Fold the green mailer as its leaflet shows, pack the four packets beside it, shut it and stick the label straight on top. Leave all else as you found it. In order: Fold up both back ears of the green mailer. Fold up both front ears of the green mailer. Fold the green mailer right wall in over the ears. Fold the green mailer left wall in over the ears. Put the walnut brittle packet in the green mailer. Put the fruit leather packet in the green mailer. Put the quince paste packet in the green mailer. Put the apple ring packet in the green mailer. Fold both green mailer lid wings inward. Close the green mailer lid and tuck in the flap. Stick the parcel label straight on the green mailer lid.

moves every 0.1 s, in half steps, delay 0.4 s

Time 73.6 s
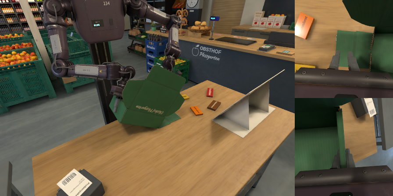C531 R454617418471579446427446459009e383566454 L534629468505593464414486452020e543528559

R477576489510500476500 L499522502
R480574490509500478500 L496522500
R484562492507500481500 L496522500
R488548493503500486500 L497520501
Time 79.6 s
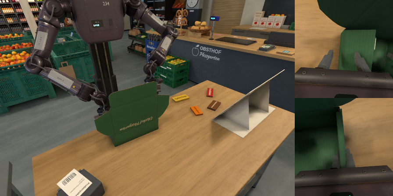C531 R442651412515594470413499451009e357558446 L500628444501592461414481452056e535544537

L501528503506500491500
L501530503507500488500
L499532502510500485500
L501534503511500483500
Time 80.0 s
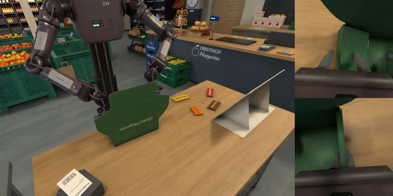C531 R442651412515594470413499451009e358558446 L498637443497591459415476452056e533547537

L501532503509500482500
L503528503508500484500
L505522504507500488500
L505518504506500490500
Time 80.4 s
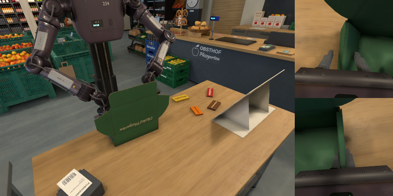C531 R442651412515594470413499451009e358558446 L498643443505593464414486451056e530549533

hold
hold
hold
L504504501501500498460
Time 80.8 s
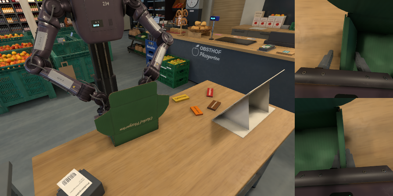C531 R442651412515594470413499451009e358558446 L499649443515594469413498451056e526552528

L506510502501500496460
L506512502502500494460
L503510503
L501508503501500496500
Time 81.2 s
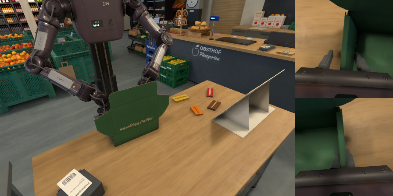C531 R443651412515594470413499451009e358558446 L499650443516594470413500451056e525552527

L507506505501498496460
L514508508500498496468
hold
hold
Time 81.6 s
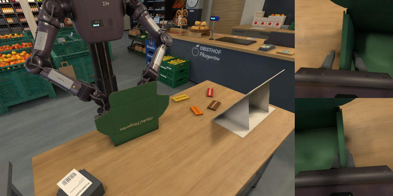C531 R443651412515594470413499451009e358558446 L498651443517594471412501452039e524553526

hold
R496506499495500502515 L500514500500498494511
L500516500
L500520500
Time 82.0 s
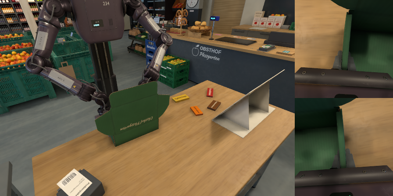C531 R443651413515594470413499451009e358558446 L500651444516594471413501452009e524553526

L500524500
hold
hold
hold
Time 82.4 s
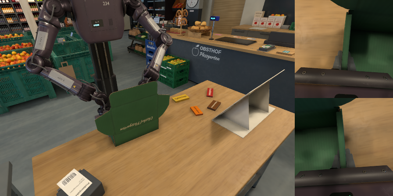C531 R443651412515594470413498451015e358558446 L500651444517594471412501452008e524553526

L501514498
L501508498
L501502498
L499502497
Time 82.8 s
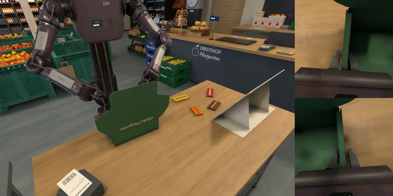C531 R442651412514594469413497452024e358558446 L500652444517595473413502452019e523553525

L499502497
hold
hold
R500470500498500499500 L498456499
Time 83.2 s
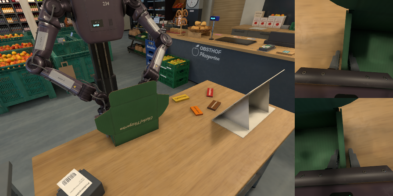C531 R442651412513594470413497452024e358558446 L500651444518595473413503451019e523553525

R500432500 L497408501
R500412504 L494388509
R496412511e482498512 L492394525
R492414514e489506517 L501418556498500499500
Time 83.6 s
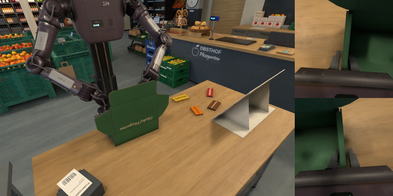C531 R442651412513594470413496452024e358558446 L500650444519594473413503451019e524553525

R492422516e497512518 L514444585497498501500
R496452509 L522468601496498500500
R500482504 L526482607496498500500
L526490609497498503500
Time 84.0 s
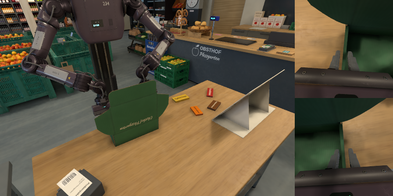C531 R442632413514594469413497452024e353557447 L499628447519594471413503451019e529550531

L523490599497498503500
R500500500 L512492563497498501500
L502496522
R498500499
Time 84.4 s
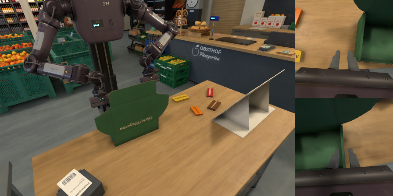C531 R441624415514594469413496451024e353558450 L505621470519593469414501450019e537541550

hold
hold
hold
hold
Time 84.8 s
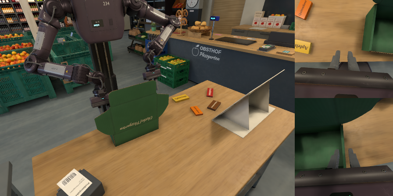C531 R441624415513594469413496452024e353559450 L508620481519593468414499449019e541530563

R497498503 L499500504
R497500503
hold
hold
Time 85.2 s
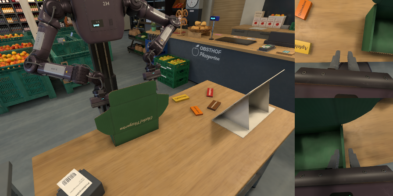C531 R441624415514594469413496452024e353559450 L508620480519593468414499449019e541530563

hold
B501502496
B503507485
B506515469
B509522454
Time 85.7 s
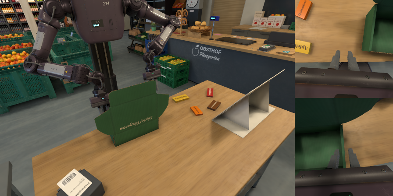C531 R441624415514594469413496452024e353559450 L508620481519593468414499449019e541530563

B512527443
B514531436
B514532433
B513530435
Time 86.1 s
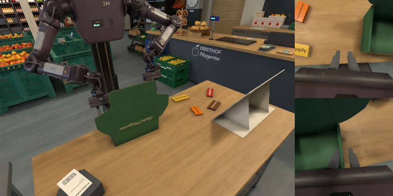C531 R438624414512594468410497456024e352559454 L508620477517593467412500453019e546530558

B512527442
B510523452
B507516465
B504508481
